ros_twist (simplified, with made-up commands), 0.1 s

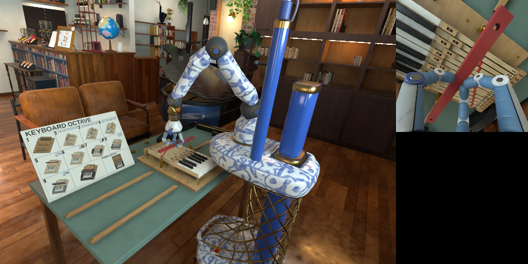R 383 207 106, -1 -1 -100, 100 3 -1, 14, tips 0 -23 133, 7 9 130, -7 9 129. Base. Camera -363 1015 650, 54 -75 -38, -79 -61 8

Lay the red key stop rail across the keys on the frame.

twist: {linear: {x: 0.000, y: 0.000, z: 0.000}, angular: {x: 0.00, y: 0.00, z: 0.00}}
gripper: {position: 0.000}
thumb: {thumb_x: 0.000, thumb_y: 0.000, thumb_z: 0.000}
index: {index_x: 0.000, index_y: 0.000, index_z: 0.000}
middle: {middle_x: 0.000, middle_y: 0.000, middle_z: 0.000}
cmd_vel: {linear: {x: 0.000, y: 0.000}, angular: {z: 0.00}}
